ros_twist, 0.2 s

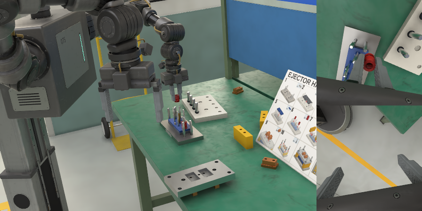R 411 -389 1222, 0 0 -100, 99 -13 0, 110. L 375 461 946, 0 1 -100, 85 52 0, 20. Base. Camera 646 -1220 1568, -19 91 -36, 98 16 -11

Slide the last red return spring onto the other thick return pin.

right_twist: {linear: {x: 0.000, y: 0.000, z: 0.000}, angular: {x: 0.00, y: 0.00, z: 0.00}}
right_gripper: {position: 0.110}
left_twist: {linear: {x: -0.036, y: -0.117, z: -0.017}, angular: {x: 0.00, y: 0.00, z: 0.00}}
left_gripper: {position: 0.011}
cmd_vel: {linear: {x: 0.000, y: 0.000}, angular: {z: 0.00}}
